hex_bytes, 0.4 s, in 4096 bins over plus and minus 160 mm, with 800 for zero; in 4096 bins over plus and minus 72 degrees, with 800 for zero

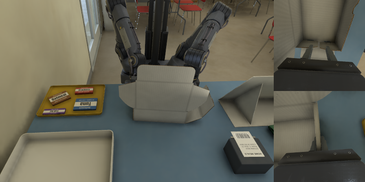R -1 637 671, -3 90 -43, -100 0 7, 9. L 239 576 650, 0 100 0, 7 0 100, 46. Base. Camera 665, 1 63 77, 100 -1 0

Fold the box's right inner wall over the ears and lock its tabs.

7F8805819800800800ED7800800800800800800960800800800
